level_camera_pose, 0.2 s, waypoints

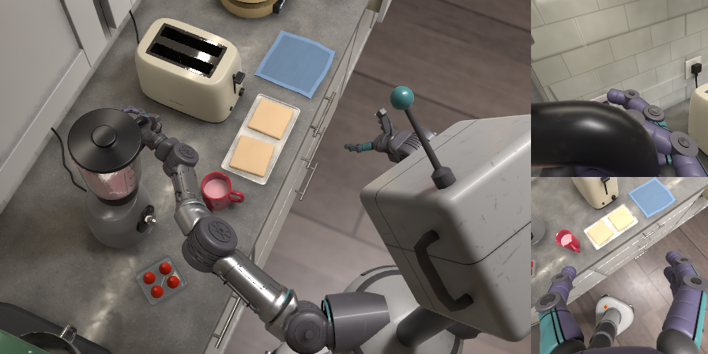R 233 1103 578, -38 74 55, 82 0 57, 78, tips 0 -45 96, 8 44 97, -8 44 97. L -271 1188 680, -72 -10 68, 62 35 70, 0, tips 0 -4 90, 8 25 29, -8 26 26. Camera 1519, 3 92 40, 100 -3 0
R558776395462574555582500557078t500500500i500500500m500500500 L432797420428490568562535570000t500500500i500500500m500500500

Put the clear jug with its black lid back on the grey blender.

R558776394462574555582500557078 L427798420427491568561538570000t500497499i500467484m500465487
